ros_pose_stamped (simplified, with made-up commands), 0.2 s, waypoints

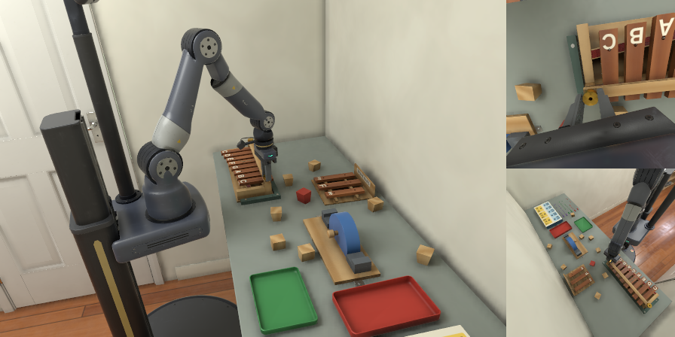R 438 76 88, -1 -1 -100, 5 100 -1, 27. Base. Camera -17 -1040 737, 30 84 -45, 92 -38 -9
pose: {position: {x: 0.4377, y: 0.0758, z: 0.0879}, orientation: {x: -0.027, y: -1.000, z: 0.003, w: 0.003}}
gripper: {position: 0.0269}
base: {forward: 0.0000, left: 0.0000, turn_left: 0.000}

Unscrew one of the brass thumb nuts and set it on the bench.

pose: {position: {x: 0.4371, y: 0.0755, z: 0.0883}, orientation: {x: -0.024, y: -1.000, z: 0.003, w: 0.003}}
gripper: {position: 0.0188}
base: {forward: -0.0001, left: 0.0001, turn_left: 0.000}
